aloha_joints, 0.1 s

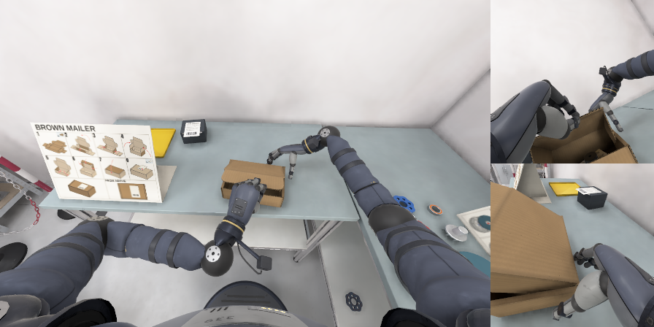R joints 45 25 -33 65 83 -80 -27, 575 -128 917, -40 30 -87, 61 79 0, 92, tips 15 -6 125, 20 101 126, 4 100 125, -13 101 121, -28 100 104. L joints 40 30 -95 131 -56 -75 95, 408 -44 1032, 72 -45 -53, -55 10 -83, 0, tips 15 -41 123, 18 -51 125, 6 -44 70, -10 -41 62, -21 -40 56. Torso joints 759. Base. Head 1 49. Camera 127 2 1468, 65 2 -76, 2 -100 0
[0.699, 0.529, -1.662, 2.281, -0.969, -1.304, 1.665, 0.00, 0.015, -0.041, 0.123, 0.018, -0.051, 0.125, 0.006, -0.044, 0.070, -0.010, -0.041, 0.062, -0.021, -0.040, 0.056, 0.787, 0.431, -0.584, 1.138, 1.449, -1.402, -0.465, 0.96, 0.015, -0.006, 0.125, 0.020, 0.101, 0.126, 0.004, 0.100, 0.125, -0.013, 0.101, 0.121, -0.028, 0.100, 0.104, 0.759, 0.000, 0.000, 0.000, 0.025, 0.857]

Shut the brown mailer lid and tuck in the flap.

[0.686, 0.533, -1.671, 2.245, -1.018, -1.285, 1.707, 0.00, 0.015, -0.048, 0.122, 0.018, -0.044, 0.123, 0.006, -0.044, 0.071, -0.010, -0.040, 0.062, -0.021, -0.039, 0.057, 0.788, 0.430, -0.585, 1.135, 1.450, -1.405, -0.468, 0.95, 0.015, -0.007, 0.124, 0.021, 0.099, 0.125, 0.004, 0.100, 0.125, -0.013, 0.101, 0.121, -0.028, 0.101, 0.105, 0.759, 0.000, 0.000, 0.000, 0.024, 0.857]
